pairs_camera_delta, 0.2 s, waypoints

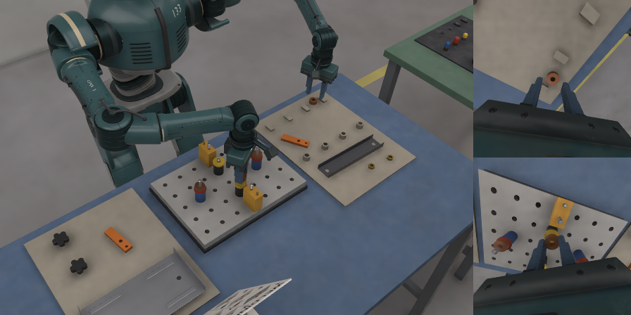R 12 46 1360, -2 69 72, -36 67 -65, 25. L 265 -219 1710, -3 69 72, -85 -40 35, 38. Base. Camera 1971, 3 -69 -72

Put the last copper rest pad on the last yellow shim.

R: position x=-2 y=+5 z=+5 grip=-25 | L: position x=-2 y=+9 z=+7 | base forward=+0 left=+0 turn_left=+0.0
